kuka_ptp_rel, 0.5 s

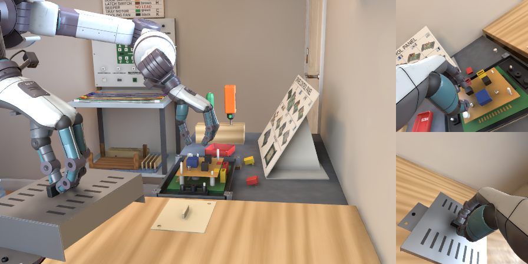R joints 78 97 -68 119 55 -52 57, 579 -578 203, 7 -1 -100, 94 -34 7, 4, tips 21 48 153, 34 71 154, 8 73 154. L joints 96 43 -96 116 35 -74 84, 686 80 88, 4 0 -100, -100 0 -4, 29, tips 21 -33 153, 34 -83 155, 8 -82 154. Torso joints 504. Base. Camera 911 -1203 448, -16 95 -25, 99 16 -2

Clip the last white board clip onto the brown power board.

R: PTP_REL {A1 0.02, A2 0.13, A3 0.01, A4 0.19, A5 -0.05, A6 -0.02, A7 0.10}
R: GRIP(0.0)
L: PTP_REL {A1 0.36, A2 -12.62, A3 0.76, A4 -16.37, A5 2.45, A6 2.77, A7 -2.82}
